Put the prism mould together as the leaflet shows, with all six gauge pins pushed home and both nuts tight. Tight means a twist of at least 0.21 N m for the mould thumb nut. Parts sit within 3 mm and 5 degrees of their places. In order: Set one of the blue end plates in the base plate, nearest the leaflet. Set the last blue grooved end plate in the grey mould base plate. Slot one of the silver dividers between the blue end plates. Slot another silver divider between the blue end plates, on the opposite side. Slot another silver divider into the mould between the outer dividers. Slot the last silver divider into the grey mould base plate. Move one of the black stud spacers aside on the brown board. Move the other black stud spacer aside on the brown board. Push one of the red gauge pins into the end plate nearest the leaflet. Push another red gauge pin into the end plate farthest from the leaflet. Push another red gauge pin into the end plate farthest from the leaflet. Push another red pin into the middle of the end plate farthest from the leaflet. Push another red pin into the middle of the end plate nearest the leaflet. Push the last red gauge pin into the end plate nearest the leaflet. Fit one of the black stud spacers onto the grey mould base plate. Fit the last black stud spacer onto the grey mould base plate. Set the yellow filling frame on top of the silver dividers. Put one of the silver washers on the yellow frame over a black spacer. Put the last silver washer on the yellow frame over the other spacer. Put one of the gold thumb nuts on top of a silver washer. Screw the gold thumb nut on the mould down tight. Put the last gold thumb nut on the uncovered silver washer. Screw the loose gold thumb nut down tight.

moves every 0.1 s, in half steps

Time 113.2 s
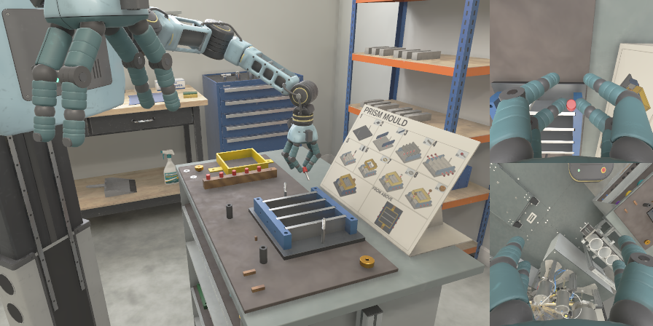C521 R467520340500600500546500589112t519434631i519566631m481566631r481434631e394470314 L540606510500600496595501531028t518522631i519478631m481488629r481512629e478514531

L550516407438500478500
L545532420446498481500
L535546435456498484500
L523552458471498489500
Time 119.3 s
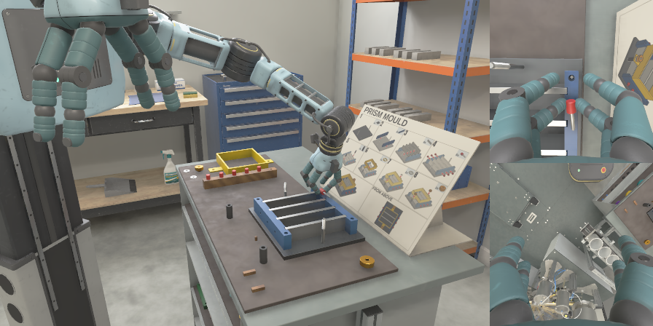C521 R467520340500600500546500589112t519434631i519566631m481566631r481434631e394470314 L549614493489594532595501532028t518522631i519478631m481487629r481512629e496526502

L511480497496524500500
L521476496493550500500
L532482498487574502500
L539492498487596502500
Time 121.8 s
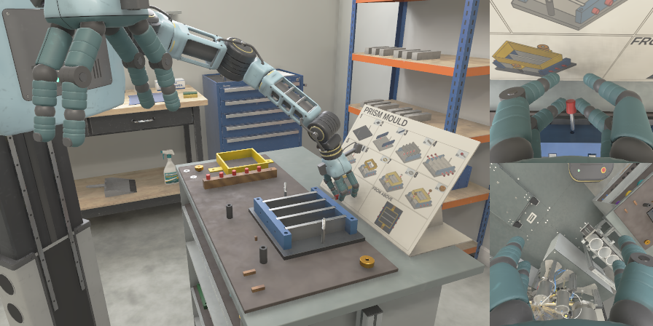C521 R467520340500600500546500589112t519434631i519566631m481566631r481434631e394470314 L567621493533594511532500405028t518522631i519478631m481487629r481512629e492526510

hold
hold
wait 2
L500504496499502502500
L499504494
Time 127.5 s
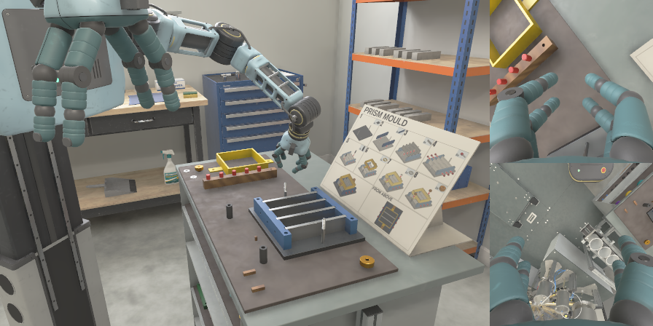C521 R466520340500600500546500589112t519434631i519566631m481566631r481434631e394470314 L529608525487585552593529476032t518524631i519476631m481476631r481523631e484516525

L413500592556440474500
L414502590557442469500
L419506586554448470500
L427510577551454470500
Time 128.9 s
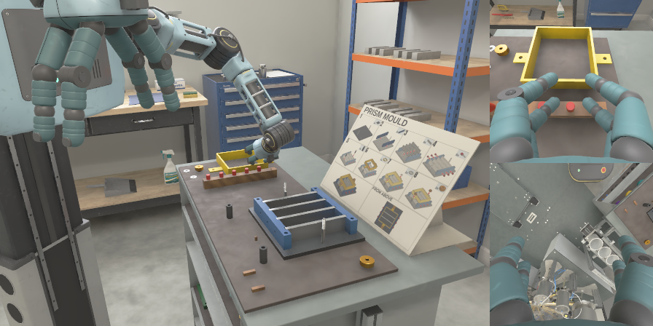C521 R466520340500600500546500589112t519434631i519566631m481566631r481434631e394470314 L507611549474557578595500532032t518524631i519476631m481476631r481523631e481520527

L499524497t500494499i500510498m500509498r500492498
L499532497t500498499i500504499m500503499r500497499
L499534497t500501501i500498501m500498501r500502501
L499524497
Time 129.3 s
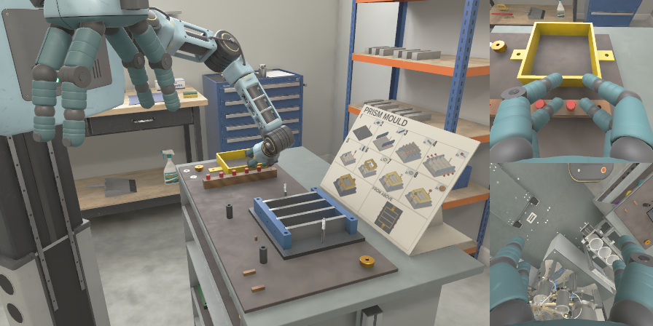C521 R467520340500600500546500589112t519434631i519566631m481566631r481434631e394470314 L507615549474557578595500532024t518521630i519481630m481480630r481520630e482522525

hold
L500506496
hold
hold
hold
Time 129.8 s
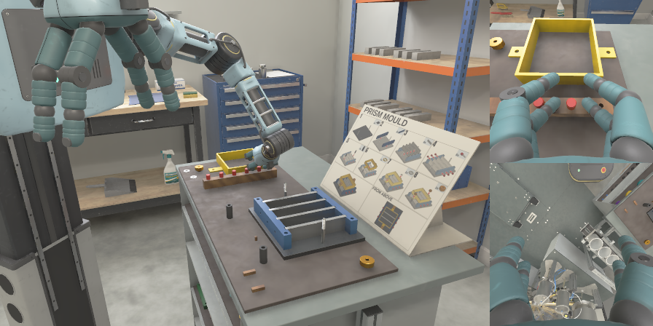C521 R466520340500600500546500589112t519434631i519566631m481566631r481434631e394470314 L507617549474557578595500532029t518523631i519478631m481478631r481522631e483523524

Lm500509500r500491500
Lm500514496r500487497
Lm500514496r500486496
Lm500514495r500487495
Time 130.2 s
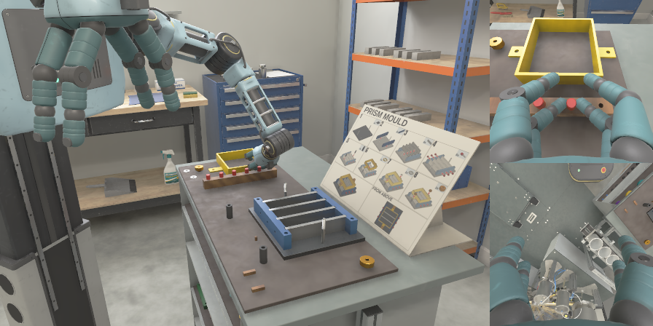C521 R467520340500600500546500589112t519434631i519566631m481566631r481434631e394470314 L507617549474557578595500532029t518523631i519478631m481487629r481513630e483523524

Lm500514494r500486494
hold
hold
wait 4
L499500497
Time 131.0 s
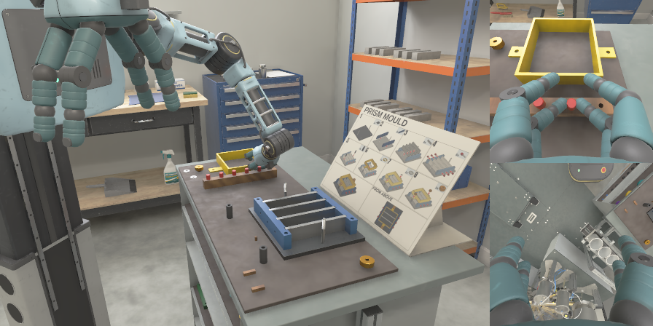C521 R467520340500600500546500589112t519434631i519566631m481566631r481434631e394470314 L507617549474557578595500532029t518523631i519478631m481488629r481513629e483523524

hold
hold
hold
L502480497
L500460496501500503500
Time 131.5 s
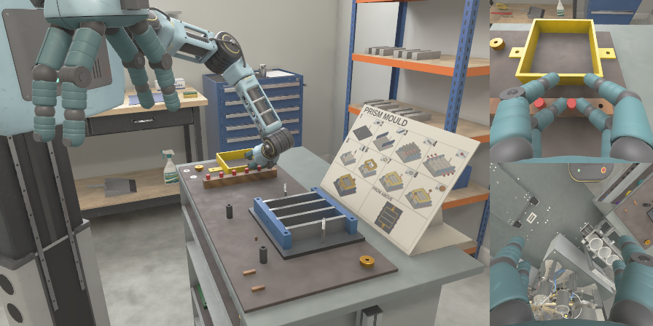C521 R467520340500600500546500589112t519434631i519566631m481566631r481434631e394470314 L507615549474558578595500531029t518523631i519478631m481488629r481513629e482523525

L500444493498506508500
L498444485493512515500
L496454469481530531500
L494470452471548548500
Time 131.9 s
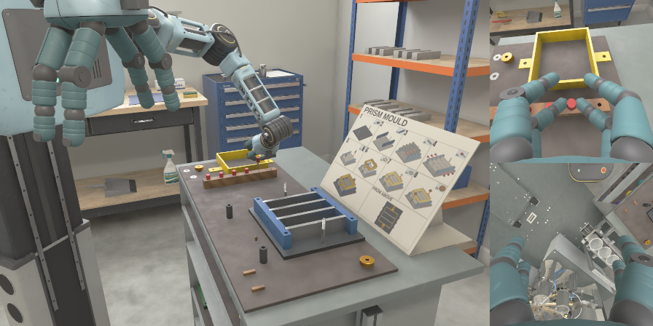C521 R466520340500600500546500589112t519434631i519566631m481566631r481434631e394470314 L507607546476560577597510522029t518523631i519478631m481488629r481513629e480517529

L491484438463566564500
L491494431459576571500
L490500425457584574500
L490502425458588573500
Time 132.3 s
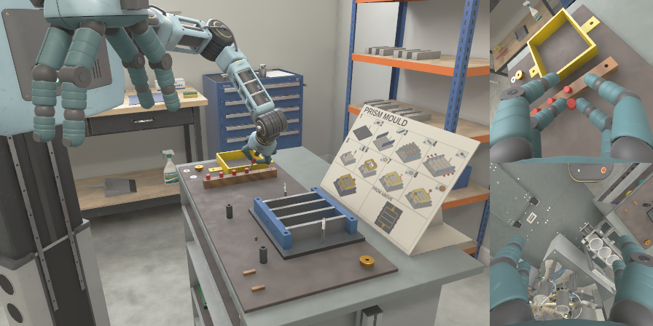C521 R467520340500600500546500589112t519434631i519566631m481566631r481434631e394470314 L505606536483569571585546476029t518523631i519478631m481488629r481513629e477514531

L488502424460592572500
L490502425463594569500
L490504425465598565500
L491504424466600563500
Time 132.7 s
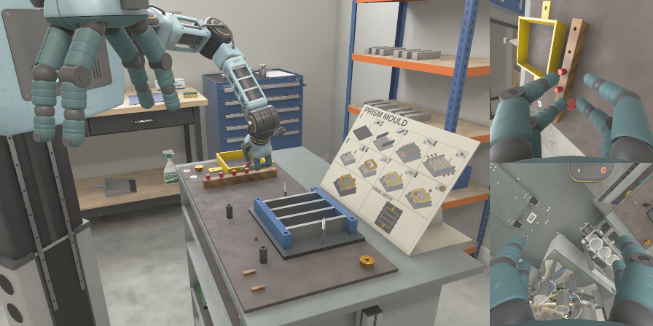C521 R467520340500600500546500589112t519434631i519566631m481566631r481434631e394470314 L503606524490578562539561431029t518523631i519477631m481488629r481513629e476513532

L491504424469602561500
L491502424472604558500
L488504424474608554500
L488504424475610553500
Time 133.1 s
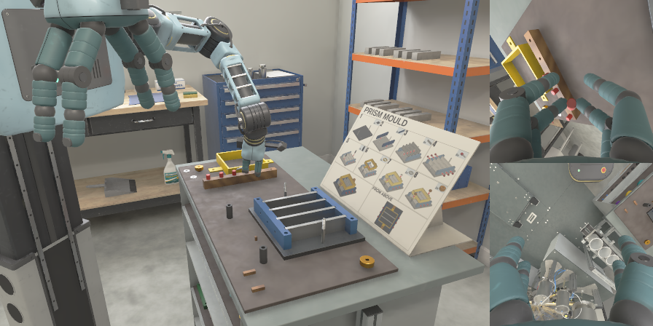C521 R467520340500600500546500589112t519434631i519566631m481566631r481434631e394470314 L502606512498585553475551418029t518523631i519477631m481488629r481513629e476513533

L490504425480612548500
L490504425482612545500
L490504425484614542500
L490504425485616540500
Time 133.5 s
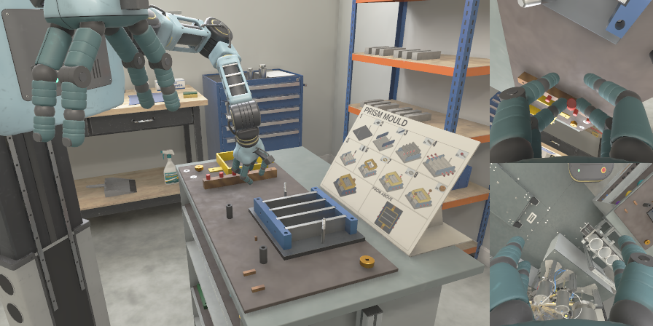C521 R467520340500600500546500589112t519434631i519566631m481566631r481434631e394470314 L500607501506590542421530447029t518523631i519477631m481488629r481513629e476513532

L488504424487618537500
L490504425489618533500
L490504425492620528500e498492503
L491504424494620525500e500492500
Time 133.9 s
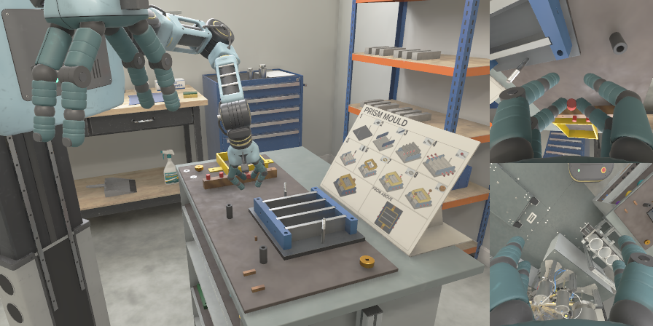C521 R466520340500600500546500589112t519434631i519566631m481566631r481434631e394470314 L499607491513594532401514499029t518523631i519477631m481488629r481513629e477514531

L491504424497622520500
L490506425501622517500
L490508425503622514500
L490510425505620510500
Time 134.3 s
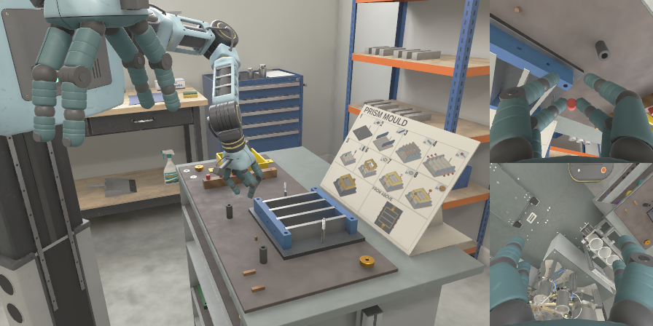C521 R467520340500600500546500589112t519434631i519566631m481566631r481434631e394470314 L497608477522596519426503567029t518523631i519477631m481488629r481513629e480515529

L491518431506610506500
L492526441505594503500
L495536459503562502500
L496542476502534501500
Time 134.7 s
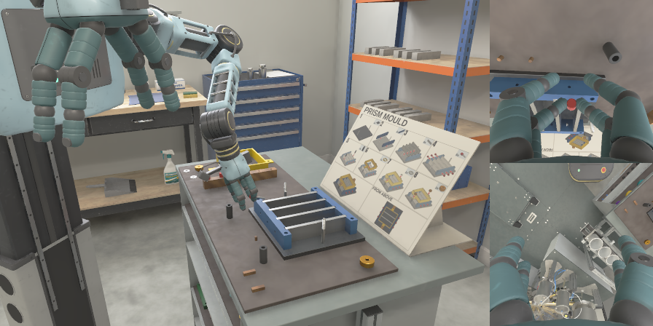C521 R467520340500600500546500589112t519434631i519566631m481566631r481434631e394470314 L496611469526596510464500593029t518523631i519477631m481488629r481513629e483519525

L497544489e500504500
L494542494
L488534493
L480526490
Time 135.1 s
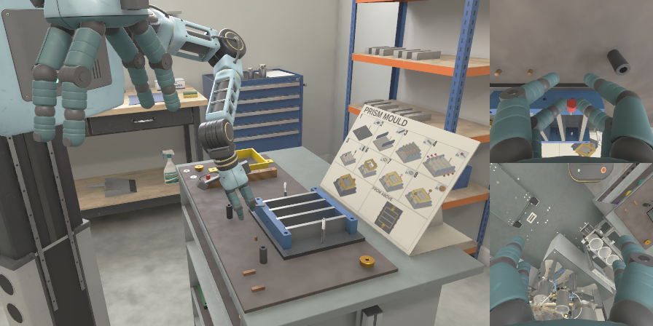C521 R467520340500600500546500589112t519434631i519566631m481566631r481434631e394470314 L494618468527596509469500595029t518523631i519477631m481488629r481513629e486521522

L476522490
L479524489499500502500
L486528492
L494532494
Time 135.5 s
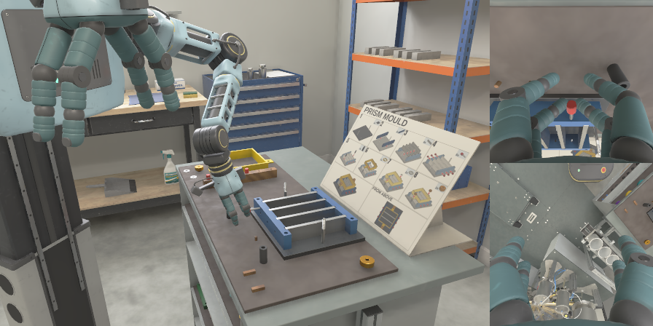C521 R466520340500600500546500589112t519434631i519566631m481566631r481434631e394470314 L491621467526596508469500595029t518523631i519477631m481488629r481512629e486524520

hold
L499516497
hold
hold
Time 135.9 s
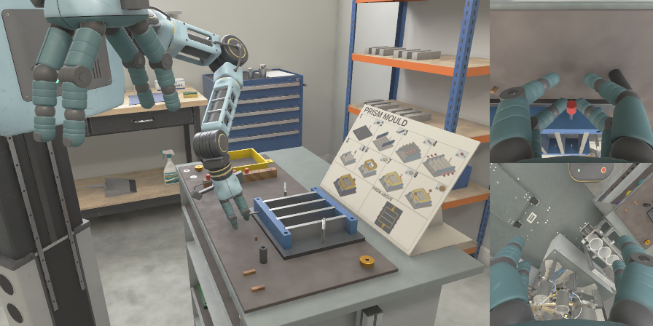C521 R467520340500600500546500589112t519434631i519566631m481566631r481434631e394470314 L491623467526596508469500595029t518523631i519477631m481488629r481512629e487525519

hold
hold
hold
hold
L503504495
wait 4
L501506498501498498500
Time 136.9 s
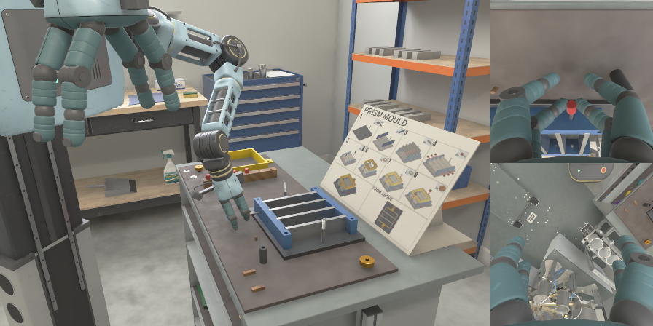C521 R467520340500600500546500589112t519434631i519566631m481566631r481434631e394470314 L491624467526596508469500595029t518523631i519477631m481488629r481512629e487525519

L500508500
hold
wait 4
L502504497
L505504496501498503500
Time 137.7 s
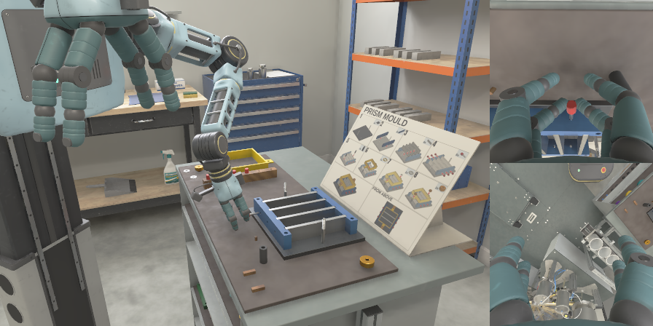C521 R467520340500600500546500589112t519434631i519566631m481566631r481434631e394470314 L491624467527596509468500595029t518523631i519477631m481488629r481512629e487526519

L507504497
L508504498
L508502498
L508502498
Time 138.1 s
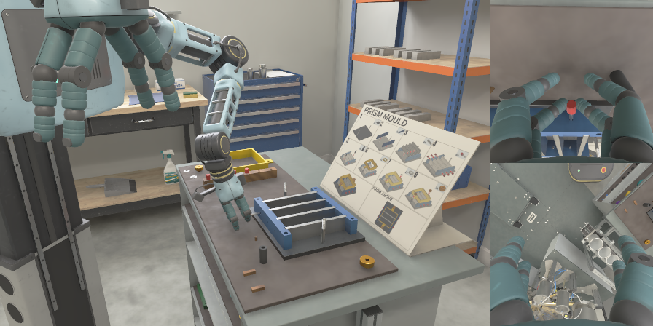C521 R467520340500600500546500589112t519434631i519566631m481566631r481434631e394470314 L492625467525596509468500595029t518523631i519477631m481488629r481512629e487525518

L510502499
L512504500
L514504499
L516504501
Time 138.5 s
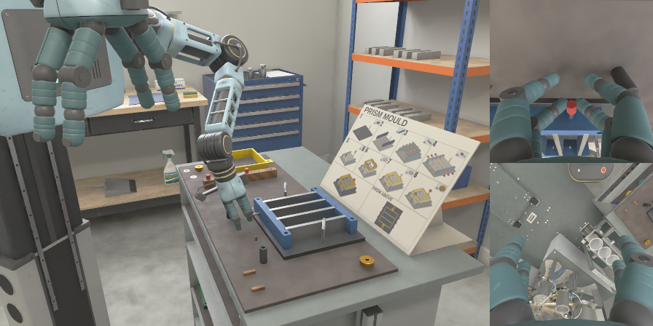C521 R467520340500600500546500589112t519434631i519566631m481566631r481434631e394470314 L493625468525596509468500595029t518523631i519477631m481488629r481512629e487525519

L516504501
L518504502
L518504502
L518502502
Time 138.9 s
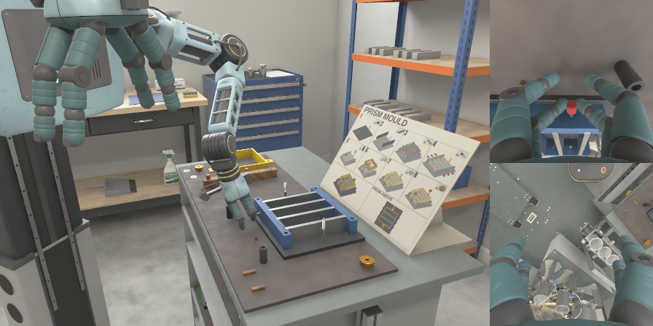C521 R467520340500600500546500589112t519434631i519566631m481566631r481434631e394470314 L496625468526596509468500595029t518523631i519477631m481489629r481512629e487524519

L515502502
L515502502
L515502502
L513502501
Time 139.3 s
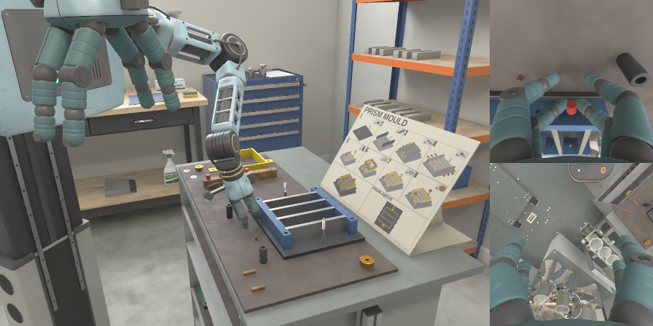C521 R467520340500600500546500589112t519434631i519566631m481566631r481434631e394470314 L498625469525596509468500595029t518523631i519477631m481489629r481512629e487524520

hold
hold
hold
Lm500508497r500492497
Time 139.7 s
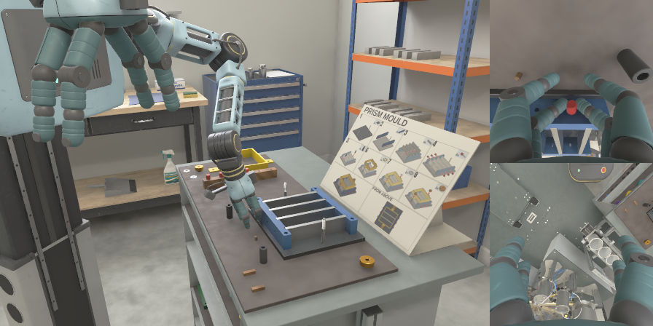C521 R466520340500600500546500589112t519434631i519566631m481566631r481434631e394470314 L499625470526596509468500595029t518523631i519477631m481488629r481512629e487523520

Lm500501500r500499500
Lt500502500i500498500m500498500r500502500
Lt500504500i500496500m500496500r500504500
Lt500502500i500497500
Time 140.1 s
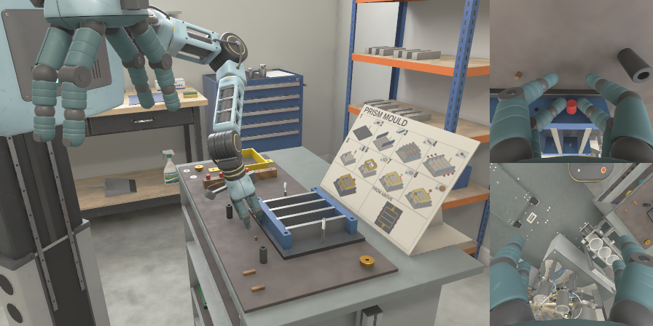C521 R467520340500600500546500589112t519434631i519566631m481566631r481434631e394470314 L499625470526596509468500595034t518525631i519475632m481486629r481515630e487523520

L502504497
Li500501500m500493501r500506501
Lm500493501r500507501
L500502496m500493501
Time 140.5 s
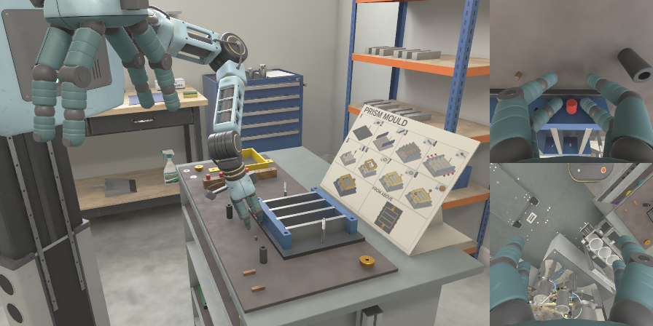C521 R466520340500600500546500589112t519434631i519566631m481566631r481434631e394470314 L499625470526596509468500595034t518525631i519475632m481479630r481521630e487523520

Lt500499500r500504501
L500496496m500497501
L498488496
L496472495
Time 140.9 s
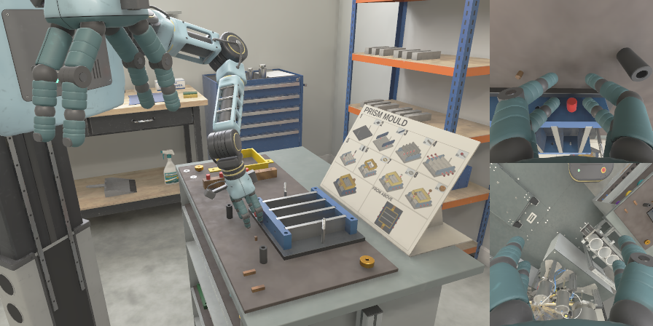C521 R467520340500600500546500589112t519434631i519566631m481566631r481434631e394470314 L499624470526596509468500595033t518524631i519475632m481476631r481524631e487523520

L496452495
L497436501500490500500
L499430516498464499500
L502438532497434498500
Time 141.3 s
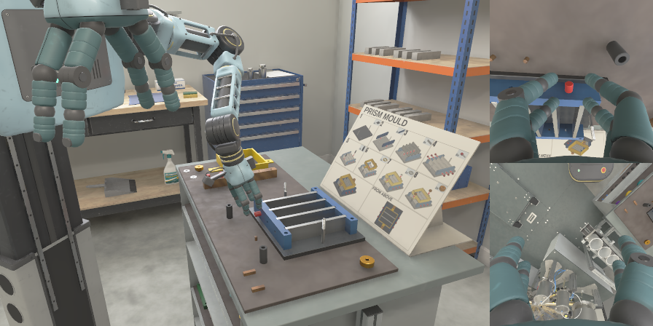C521 R466520340500600500546500589112t519434631i519566631m481566631r481434631e394470314 L498614471525596511459501591033t518524631i519476632m481476631r481524631e484519524

L501456548496408495500
L503474556497390493500
L502490562498382492500
L502496565500378488500
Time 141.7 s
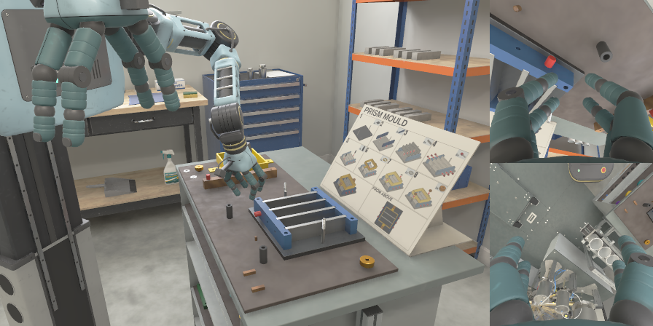C521 R467520340500600500546500589112t519434631i519566631m481566631r481434631e394470314 L498609480519596521415505553033t518524631i519476632m481476631r481524631e481516528

L502500565502378482500
L502500565504380479500
L501500564507380474500
L501500564510382473500
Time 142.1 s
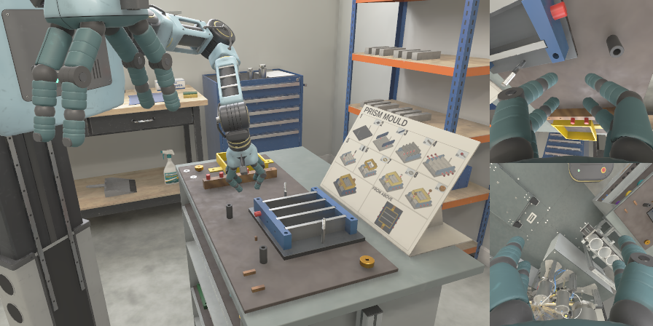C521 R467520340500600500546500589112t519434631i519566631m481566631r481434631e394470314 L497608492511594533402515490033t518524631i519476632m481476631r481524631e478514531

L502500562513382468500
L502502562514384466500
L501502564517384461500
L502500565519386458500
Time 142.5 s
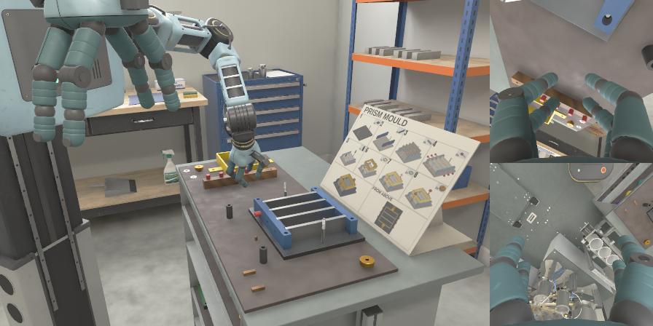C521 R467520340500600500546500589112t519434631i519566631m481566631r481434631e394470314 L497608502503589545431534436033t518524631i519476632m481476631r481524631e477514532

L501500564521388454500
L501500564523390451500
L502500562525392447500
L502500562526394446500
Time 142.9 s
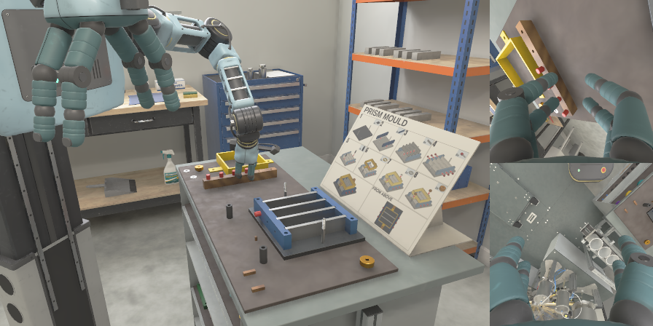C521 R466520340500600500546500589112t519434631i519566631m481566631r481434631e394470314 L497608514496583555490555417033t518524631i519476632m481476631r481524631e476513533

L501502564528396442500
L502502565532398440500
L501502564534400437500
L501500564535402435500
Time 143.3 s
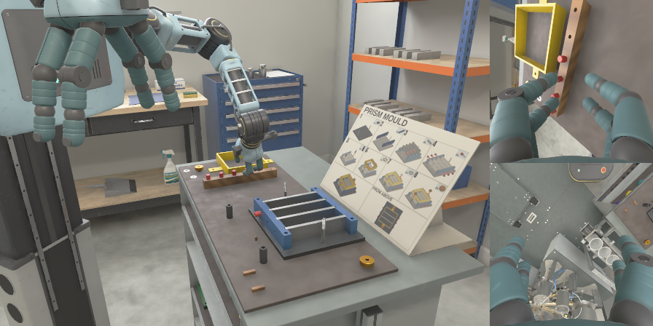C521 R467520340500600500546500589112t519434631i519566631m481566631r481434631e394470314 L497608525488576564552560439033t518524631i519476632m481476631r481524631e475514533

L501500564537406431500
L501500564541408429500
L501500564543412426500e502498501
L502502562545416427500
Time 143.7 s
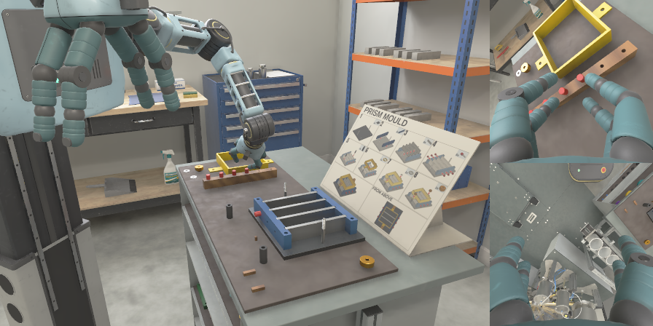C521 R466520340500600500546500589112t519434631i519566631m481566631r481434631e394470314 L497607536481567572591539488033t518524631i519476632m481476631r481524631e476514533

L502506558544424428500
L502514550539434437500
L500524538529452452500
L501528524520468468500
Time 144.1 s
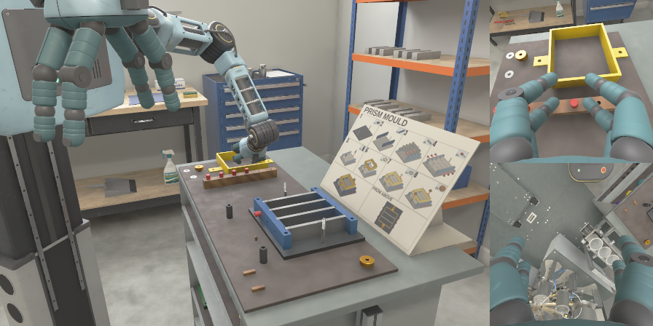C521 R467520340500600500546500589112t519434631i519566631m481566631r481434631e394470314 L497609543476559577597508524033t518524631i519476632m481476631r481524631e478516531

hold
hold
hold
hold
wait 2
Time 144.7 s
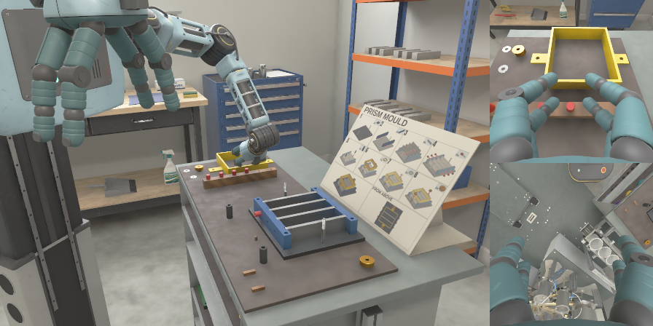C521 R466520340500600500546500589112t519434631i519566631m481566631r481434631e394470314 L497611545475557578595500531033t518524631i519476632m481476631r481524631e479518530

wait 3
L498512496500498500500t500498500i500502500m500502500r500499500
L497524498
L497534498
L499534497
